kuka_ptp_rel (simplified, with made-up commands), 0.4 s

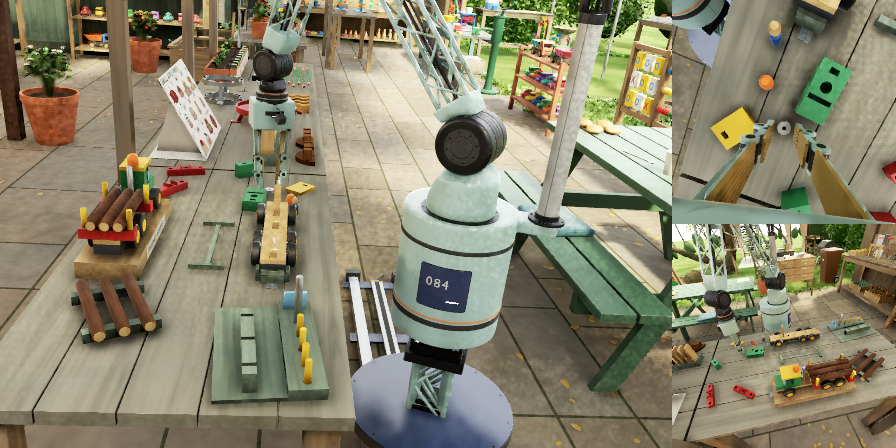R joints 102 32 128 0 20 -138, -86 -573 43, 0 0 -100, 59 -81 0, 40. Torso joints 34. Base. Camera 1509 122 667, -88 -26 -40, -32 95 7

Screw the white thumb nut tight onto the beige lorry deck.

PTP_REL {A1 -0.03, A2 1.36, A3 0.17, A4 -0.01, A5 -1.43, A6 0.35}
